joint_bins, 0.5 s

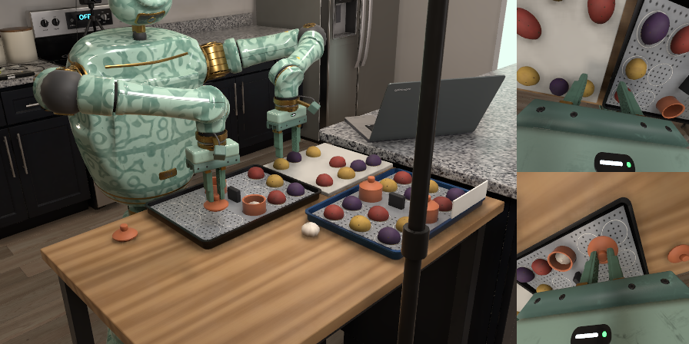R joints 112 22 -107 92 -106 93 -130, 509 -86 94, 0 0 -100, -21 -98 0, 17. L joints 118 56 -112 124 123 -94 96, 411 238 89, 1 0 -100, 3 -100 0, 55. Torso joints 297. Base. Camera 1386 -700 596, -70 60 -39, 66 75 -3

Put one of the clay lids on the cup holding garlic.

121 72 134 78 133 132 133 27 127 209 120 165 110 110 92 126 128 128 128 128
